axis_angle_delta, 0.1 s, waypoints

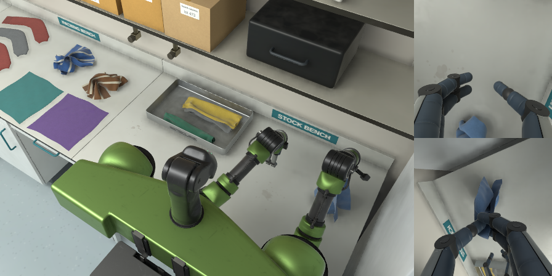R 643 -198 268, 27 1 -96, -95 19 -26, 0, tips 0 -4 145, 12 0 145, -12 4 147. L 691 65 122, 14 0 -99, 99 2 14, 34, tips 0 26 145, 12 -25 147, -12 -25 147. Base. Camera -272 -265 1437, 52 36 -77, 56 -83 -1

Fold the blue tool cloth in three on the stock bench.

right position: -1.0 1.6 6.9; rotation: 0.04 -1.00 -0.01 9.1; thumb: 0.0 1.9 -1.1; index: 0.0 -1.3 -0.7; middle: 0.0 -1.7 -0.9
left position: 0.0 0.0 0.0; rotation: -0.35 -0.56 0.75 0.4; gripper: 3.3; thumb: 0.0 0.0 0.0; index: 0.0 0.0 0.0; middle: 0.0 0.0 0.0
base: 0.0 -0.1 0.0
